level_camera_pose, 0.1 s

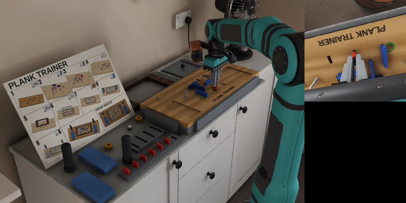R 234 697 1331, 0 100 0, -66 0 -75, 6. Camera 792, -1 50 86, 100 3 0
R559674583500600500434500425006

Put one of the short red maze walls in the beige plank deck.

R558675583500600500434500425000
